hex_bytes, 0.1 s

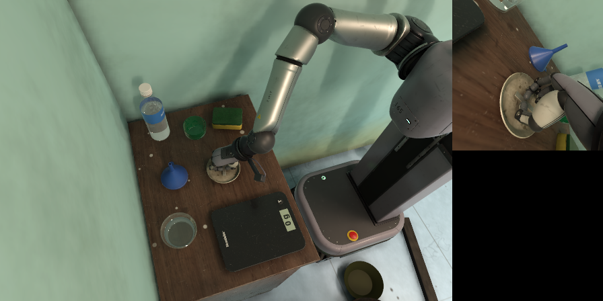R -13 849 418, 0 99 13, -100 0 -2, 1, tips 15 28 90, 17 46 91, 5 38 53, -8 36 46. Camera 857, 0 87 49, 100 0 0

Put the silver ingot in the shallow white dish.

7FE7FE7F9800800800FFF7F57D281380583381A800800800800800800
